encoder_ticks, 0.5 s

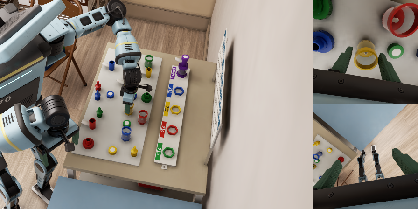R joints 124 15 -75 76 -78 112 -114, 495 -62 426, 0 0 -100, 0 -100 0, 110. L joints 95 92 -106 120 75 -65 64, 304 466 57, 0 0 -100, 54 -84 0, 56. Torso joints 474. Base. Camera 1117 -453 1534, -38 53 -76, 73 68 11
3459,2214,1190,2912,1159,3318,747,110,3124,3092,842,3413,2901,1309,2780,56,474,0,0,2048

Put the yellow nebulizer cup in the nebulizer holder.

3459,2215,1190,2912,1160,3318,747,110,3140,3104,868,3412,2927,1275,2763,38,474,0,0,2048
